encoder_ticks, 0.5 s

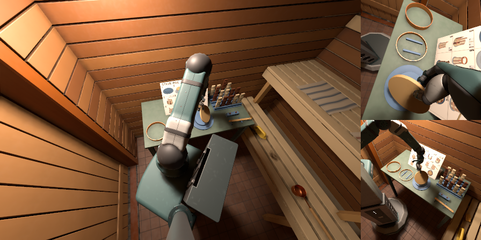R joints 84 52 94 35 -93, 82 -509 963, -59 -10 -80, 79 13 -60, 5, tips 15 37 123, 24 58 125, 7 56 124. Torso joints 807. Base. Head -64 57. Camera -30 110 1745, 24 -48 -84, -90 -45 0
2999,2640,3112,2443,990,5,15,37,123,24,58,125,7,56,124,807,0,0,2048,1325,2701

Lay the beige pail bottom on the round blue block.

3001,2648,3107,2437,988,0,15,52,117,23,53,123,6,48,121,807,0,0,2048,1325,2701
